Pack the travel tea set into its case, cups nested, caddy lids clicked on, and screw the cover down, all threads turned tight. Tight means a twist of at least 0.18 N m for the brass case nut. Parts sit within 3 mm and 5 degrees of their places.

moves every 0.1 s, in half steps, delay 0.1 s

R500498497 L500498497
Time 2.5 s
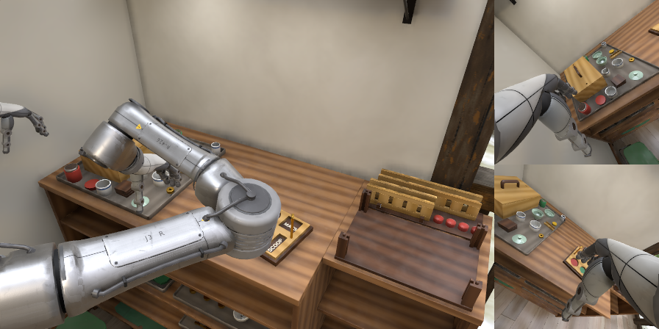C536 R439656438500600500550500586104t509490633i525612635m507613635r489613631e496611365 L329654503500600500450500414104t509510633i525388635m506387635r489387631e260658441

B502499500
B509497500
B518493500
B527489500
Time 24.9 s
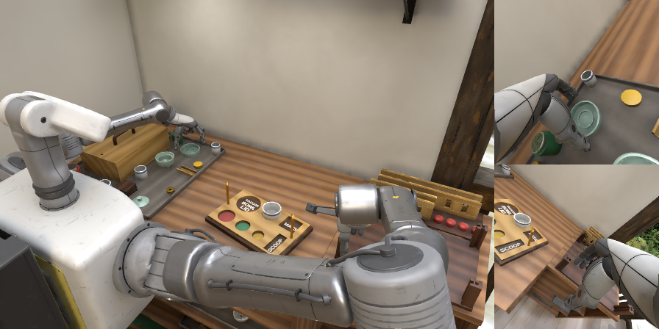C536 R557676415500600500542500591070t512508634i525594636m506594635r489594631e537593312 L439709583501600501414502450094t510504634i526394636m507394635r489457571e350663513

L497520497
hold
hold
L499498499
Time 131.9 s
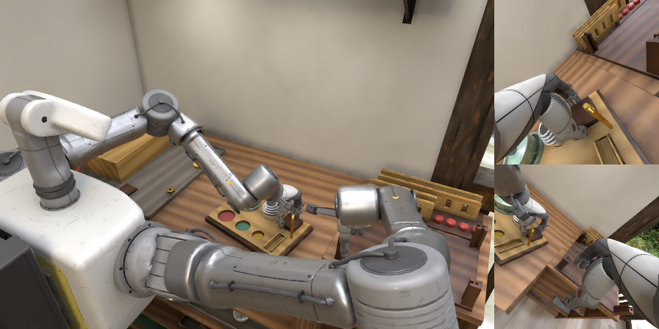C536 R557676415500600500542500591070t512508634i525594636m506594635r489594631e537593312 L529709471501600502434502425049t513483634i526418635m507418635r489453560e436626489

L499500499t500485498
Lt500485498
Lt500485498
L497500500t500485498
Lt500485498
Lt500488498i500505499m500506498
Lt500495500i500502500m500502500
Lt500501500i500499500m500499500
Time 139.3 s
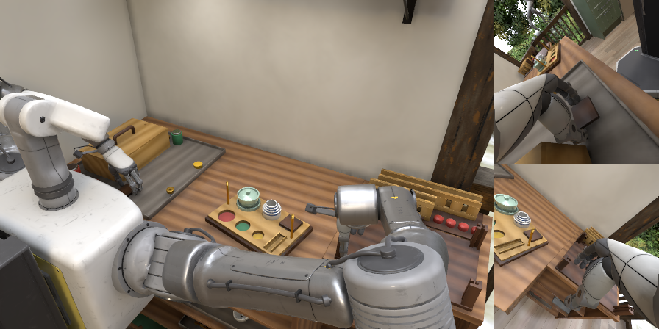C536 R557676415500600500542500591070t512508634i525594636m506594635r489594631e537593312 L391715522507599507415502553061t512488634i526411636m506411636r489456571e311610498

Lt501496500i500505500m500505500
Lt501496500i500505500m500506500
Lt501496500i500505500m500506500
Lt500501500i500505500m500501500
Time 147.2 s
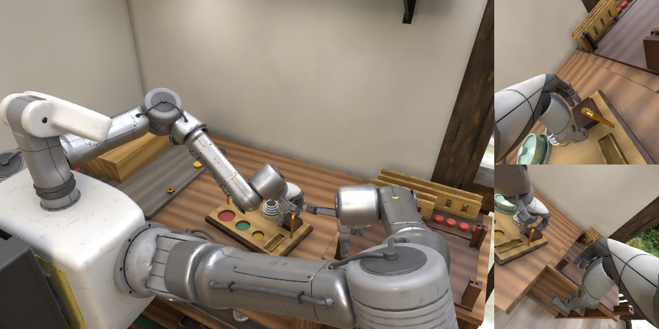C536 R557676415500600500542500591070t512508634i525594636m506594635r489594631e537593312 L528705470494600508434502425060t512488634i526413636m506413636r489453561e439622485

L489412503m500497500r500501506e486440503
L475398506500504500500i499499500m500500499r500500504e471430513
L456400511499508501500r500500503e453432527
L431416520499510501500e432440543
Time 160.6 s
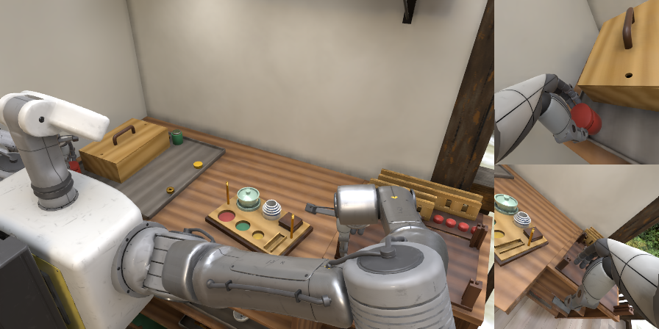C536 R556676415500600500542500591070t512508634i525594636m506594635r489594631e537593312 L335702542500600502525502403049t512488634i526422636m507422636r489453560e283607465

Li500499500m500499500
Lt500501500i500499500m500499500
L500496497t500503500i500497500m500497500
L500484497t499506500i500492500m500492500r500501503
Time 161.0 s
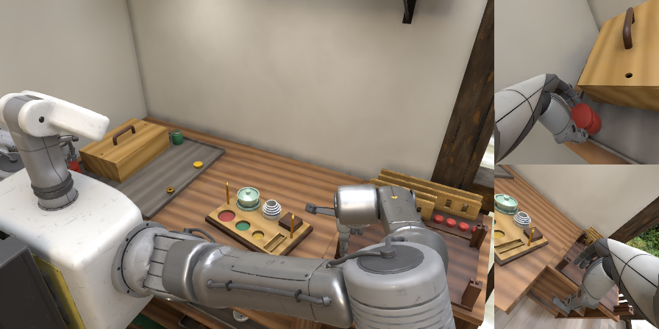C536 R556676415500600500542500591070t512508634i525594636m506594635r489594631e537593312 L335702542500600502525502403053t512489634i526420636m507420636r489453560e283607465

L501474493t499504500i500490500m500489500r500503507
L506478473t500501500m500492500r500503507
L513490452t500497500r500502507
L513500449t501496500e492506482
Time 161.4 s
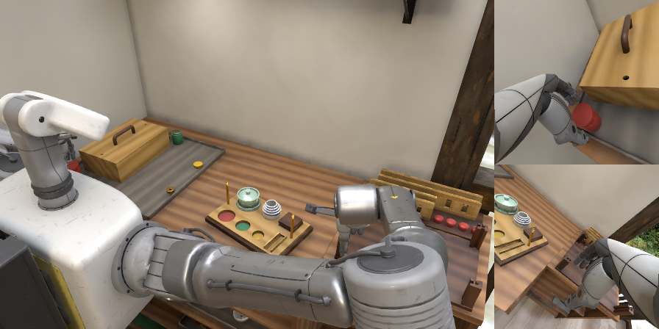C536 R556676415500600500542500591070t512508634i525594636m506594635r489594631e537593312 L336698538500600502525502403067t511493634i526411636m507410636r489456567e282607462

L510506457t501496500r500500503
L507510476
L503512491
L499514499
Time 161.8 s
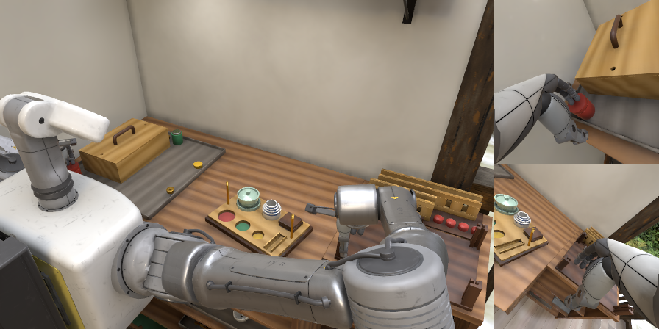C536 R556676415500600500542500591070t512508634i525594636m506594635r489594631e537593312 L338700531500600503525503403063t512489634i526410635m507409635r489456571e281607459

L499518499
L499524499
L499530499i500499500
L499530499
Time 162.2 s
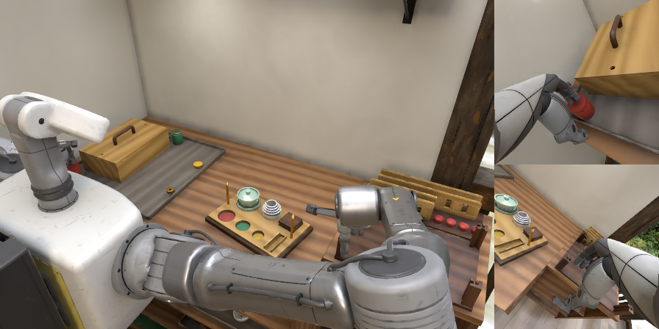C536 R557676414500600500542500591070t512508634i525594636m506594635r489594631e537593312 L338700532499600505525505403063t512489634i526410635m507410634r489456571e281607460

L497528497493500499500
L496520499
L496510502
L494496506m501501502
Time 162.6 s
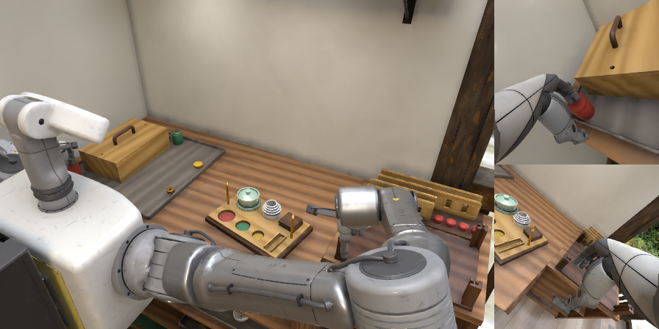C536 R557676414500600500542500591070t512508634i525594636m506594635r489594631e537593312 L338700531499600506525506403063t512489634i526410635m507409634r489456571e281608461

L492484514i500499501
L489484534m500499502
L488490547m500499500
L490508540
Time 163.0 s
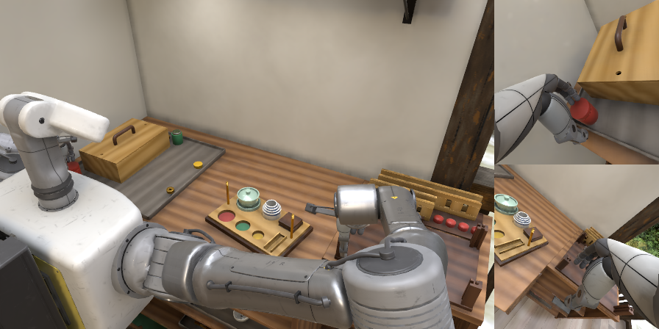C536 R556676415500600500542500591070t512508634i525594636m506594635r489594631e537593312 L337698536500600502525502403063t512489634i526409636m507410637r489456571e281607460

L492520523m500500499
L495524509
L499520501
L500512497
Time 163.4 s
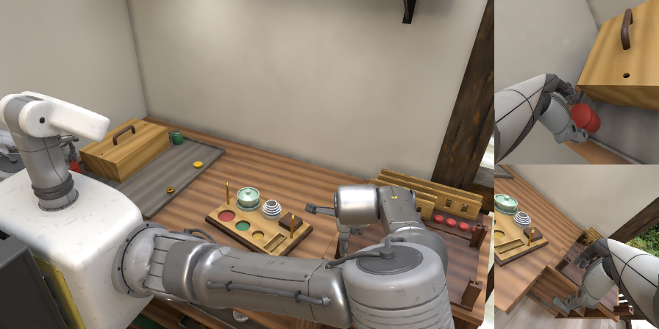C536 R556676415500600500542500591070t512508634i525594636m506594635r489594631e537593312 L336702541500600502525502403063t512489634i526409636m507410636r489456571e283608464

hold
hold
L499498499
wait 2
Lt501497500i500502500m500504500
Lt501495500i500504500m500505500
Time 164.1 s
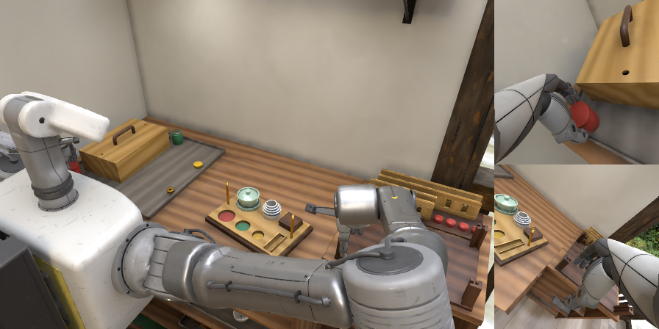C536 R556676415500600500542500591070t512508634i525594636m506594635r489594631e537593312 L336704541500600502525502403063t512489634i526409636m507410636r489456571e284608465

Lm500505500
Lt501496500i500504499m500505499
Lt501496500i500505499m500506499
Li500505500m500505500
Lt500501500i500505500m500499500
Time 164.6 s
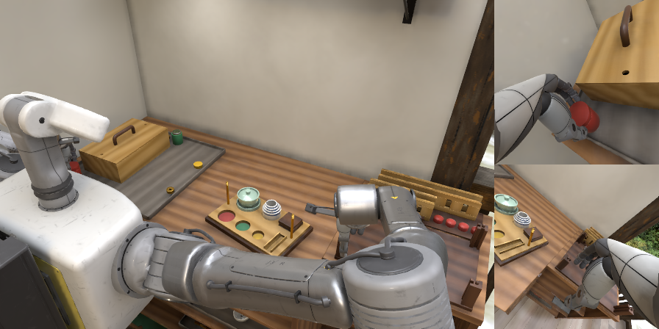C536 R556676415500600500542500591070t512508634i525594636m506594635r489594631e537593312 L336704541500600502525502403051t513484634i526416635m507417635r489456571e284608465

Li500505500m500499500
Lt500494499i500502499m500503499
Lt501482498i499505499m499509498r500500498
Lt502473495i499509498m499513497r500500497
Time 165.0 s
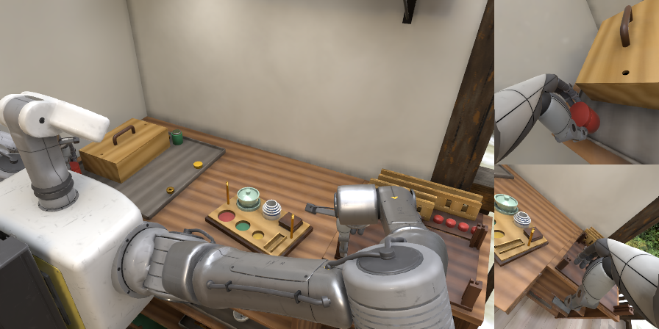C536 R556676415500600500542500591070t512508634i525594636m506594635r489594631e537593312 L336704541500600502525502403050t513484634i526418635m507418635r489456571e284608465

Lt502473495i499512498r500500497
L499494499t502474494i499514498m500514496r500500497
L499488499t502474494r500500497
L500482497t502474494r500500497
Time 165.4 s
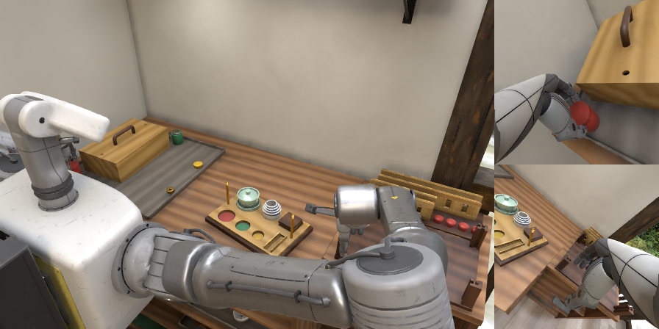C536 R556676415500600500542500591070t512508634i525594636m506594635r489594631e537593312 L335703541500600502525502403047t513482634i526418635m507418635r489456567e283608465

L500478497t502474494r500499497
L499482499t502474494r500499497
Lt502474494r500499497
L501496499t502474494r500499497
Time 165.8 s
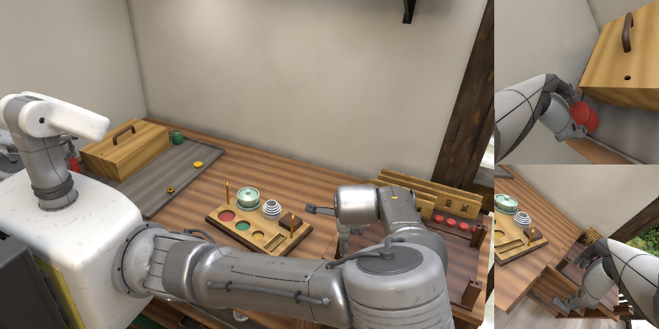C536 R556676415500600500542500591070t512508634i525594636m506594635r489594631e537593312 L335700541500600502525502403047t513481634i526418635m507418635r489455563e283607463

Lt502474494
Lt502474494r500499499
Lt502474494r500499499
L499492499t502474494
L499480499t502474494
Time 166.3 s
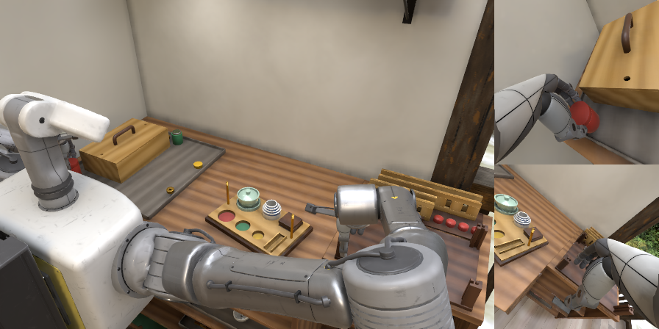C536 R556676415500600500542500591070t512508634i525594636m506594635r489594631e537593312 L336700541500600502525502403047t513481634i526418635m507418635r489454560e283607463

L500456497t502474494
L504428496t502474494
L517410494500498500500t502474494
L535404489500496500500t502474494
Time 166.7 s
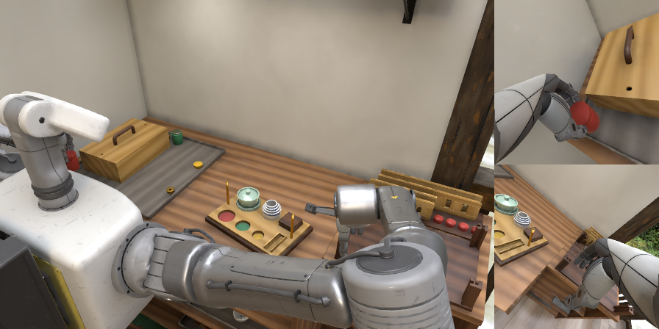C536 R556676415500600500542500591070t512508634i525594636m506594635r489594631e537593312 L336689541500600502525502403047t513481634i526418635m507418635r489454560e281607459

L558414486500496500500t501474494
L580432483499494501500t501474494
L580456483499494501500t501474494
L560480486t501474494
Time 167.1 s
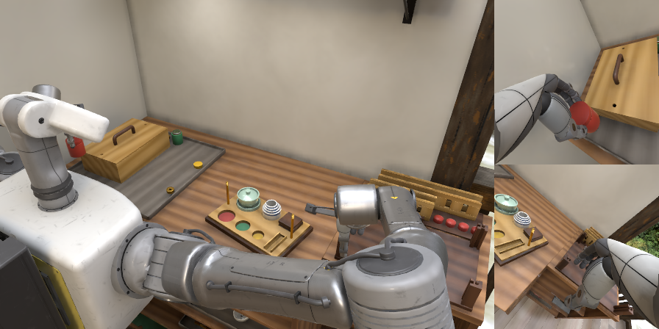C536 R556676415500600500542500591070t512508634i525594636m506594635r489594631e537593312 L349673538500600502529502404047t513481634i526418635m507418635r489454560e282606462

L541494489500498500500t501474494
L532498489500498500500t501474494
L532498492t501474494i498513497
L534498494499498499500t501474494
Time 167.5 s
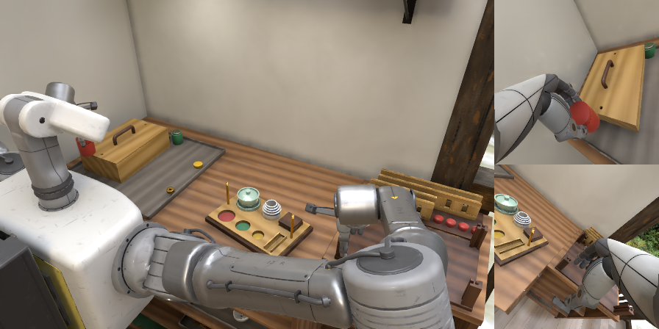C536 R556676415500600500542500591070t512508634i525594636m506594635r489594631e537593312 L358672536499600502531502405047t513481634i526418635m507418635r489454560e287605470

L535500492499496499500t501474494e525486532
L537500491t501474495e533470532
L541498489t501474494e542454532
L539500488501498501500t501474494i498513498e549442530
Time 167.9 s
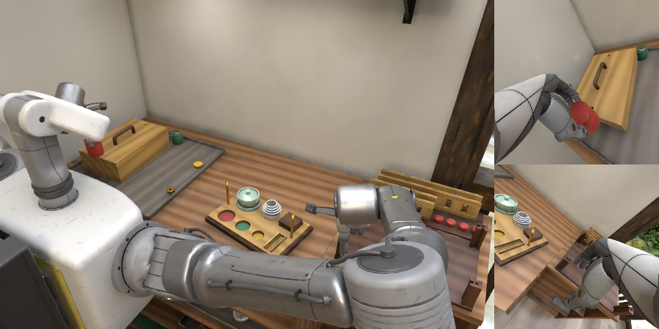C536 R556676415500600500542500591070t512508634i525594636m506594635r489594631e537593312 L366672535500600501533501405047t513482634i526419635m507418635r489454560e292603476

L537498491501496501500t501474494m500513497e552438527
L535502492500496500500t501474494e552448527
L551504490499496499500t501474494e570442537
L579508481499494499500t501474494e612424551
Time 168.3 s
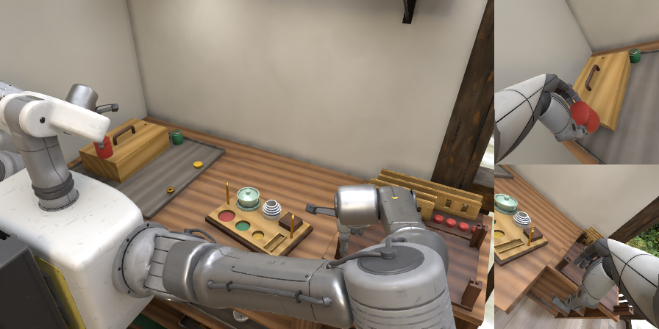C536 R557676415500600500542500591070t512508634i525594636m506594635r489594631e537593312 L374673533499600502535502406047t513482634i526418635m507418635r489454560e302592482

L601508472500492500500t501474494e647414555
L605510465500492500500t501474494e658422546
L604510461500492500500t501474494e637460545
L602510459500492500500t501474494e614502551
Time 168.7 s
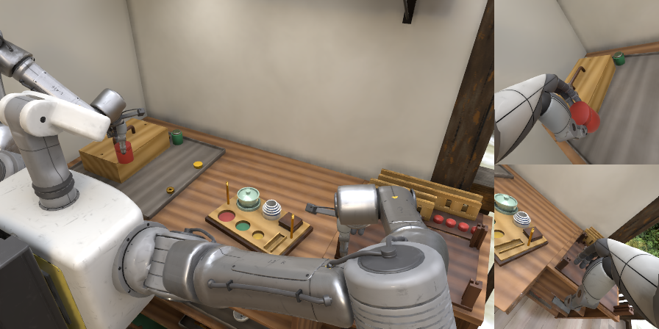C536 R557676415500600500542500591070t512508634i525594636m506594635r489594631e537593312 L395675527499600502540502408047t513482634i526418635m507418635r489454560e329575492

L599512459499492499500t501474494e599530553
L599510459500494497500t501474494e603528543
L598510455500494497500t501474494
L598510452499492499500t501474494
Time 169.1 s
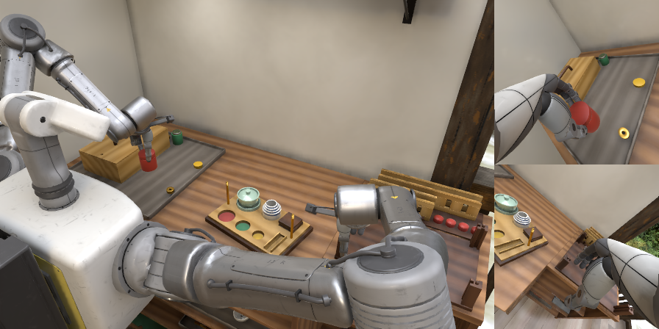C536 R557676415500600500542500591070t512508634i525594636m506594635r489594631e537593312 L416678519499600503545503411047t513482634i526418635m507418635r489454560e352578501

L596510448499492499500t501474494
L593510445499492499500t501474494e623500490
L591510446500494500500t501474494e620502482
L591510443501494499500t501474494e615508477
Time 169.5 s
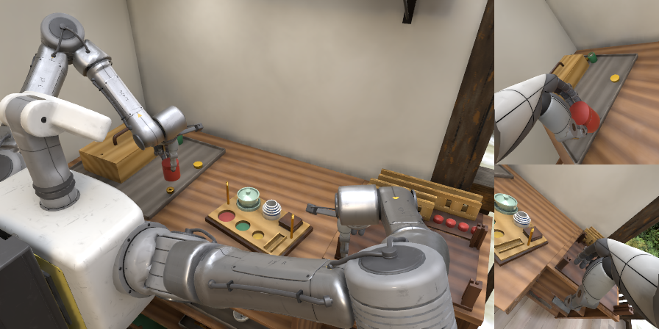C536 R557676415500600500542500591070t512508634i525594636m506594635r489594631e537593312 L437680508499600502551502414047t513482634i526418635m507418635r489454560e378578502

L591510440500492497500t501474494e614504465
L589510438499492499500t500474494e609504458
L586508439499492499500t500474494e604512458
L586508439499492499500t500474494e597522460
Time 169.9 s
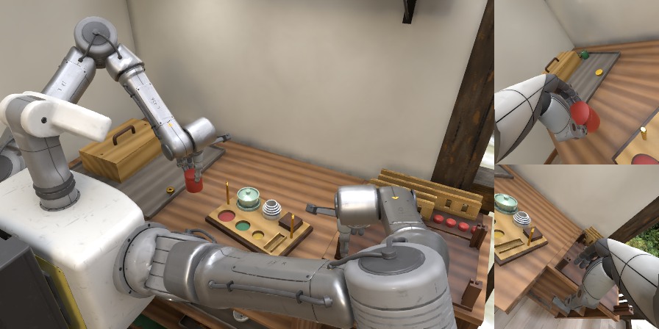C536 R557676415500600500542500591070t512508634i525594636m506594635r489594631e537593312 L457683495499600502555502417047t513482634i526418635m507418635r489454560e403578494

L588512440499492499500t500474494
L588516440500494500500t500474494
L574526449501496499500t500474494e584526444
L547544465500496497500t500474494e572512436
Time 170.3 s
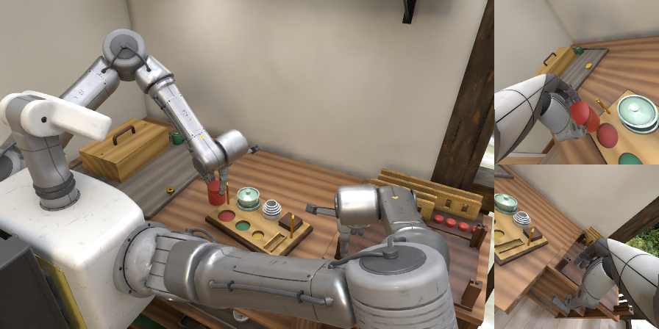C536 R557676415500600500542500591070t512508634i525594636m506594635r489594631e537593312 L475686483499600502560503420047t513482634i526418635m507418635r489454560e422584485

L522550483t500474494e554506444
L506540494t500474494e537506461
L497524500t500474494e521504478
Lt500474494
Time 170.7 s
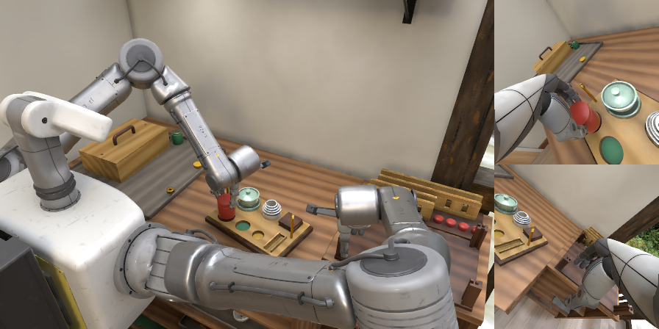C536 R557676415500600500542500591070t512508634i525594636m506594635r489594631e537593312 L481696479499600502561502421047t513482634i526418635m507418635r489454560e434585474

Lt500474494
Lt500474494
Lt500474494
Lt500474494
Lt500474494
L494498500t500474494
Lt500474494
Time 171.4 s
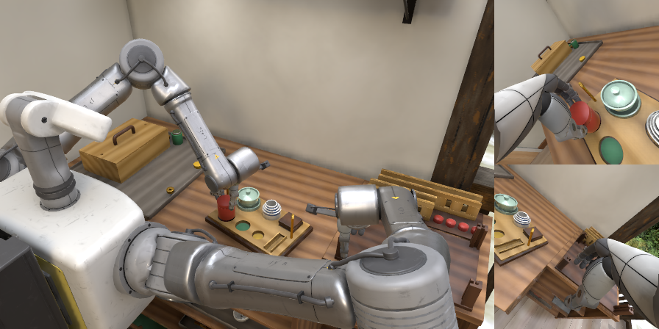C536 R557676415500600500542500591070t512508634i525594636m506594635r489594631e537593312 L480697480500600502561502421047t513482634i526418635m507418635r489454560e435585473

Lt500474494
Lt500474494
Lt500474494
Lt500474494
L497500500t500474494
L497502500t500474494m500514496
L497504500t500474494
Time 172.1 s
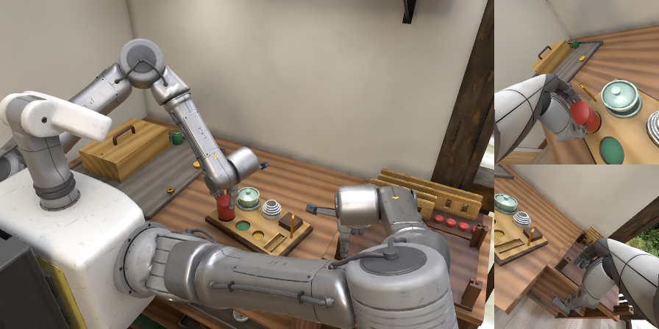C536 R557676415500600500542500591070t512508634i525594636m506594635r489594631e537593312 L480697480500600502561502421047t513482634i526418635m507418635r489454560e434585473

L497506500t499474494e510504490
L497510500t499474494m499514496e512504487
L497510500t499474494e512506487
L497508500t499474494e512506490
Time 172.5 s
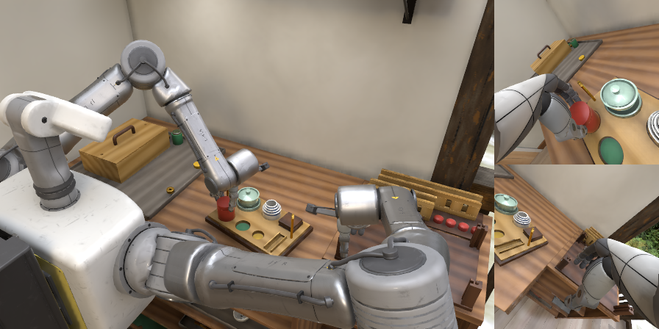C536 R557676415500600500542500591070t512508634i525594636m506594635r489594631e537593312 L480699480500600502561502421047t513482634i526419635m507418635r489454560e436585472

L499508499t499474494e511506491
Lt499474494
Lt499474494
Lt499474494
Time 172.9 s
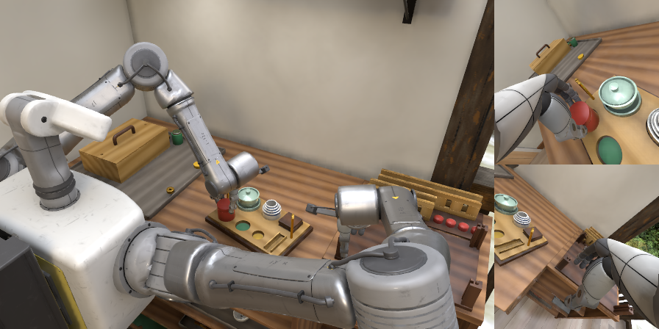C536 R557676415500600500542500591070t512508634i525594636m506594635r489594631e537593312 L480700480500600502561502421047t513482634i526419635m507419635r489454560e437586470

Lt499474494
Lt499480496i499510498m500510497
Lt500493499i500503499m500504499
Lt500501500i500499500m500499500
hold
Li500499500m500499500
L497498500500502500500t500501500i500499500m500499500
Lt500502500i500497500m500497500
Lt499506500i500494500m500494500r500501503
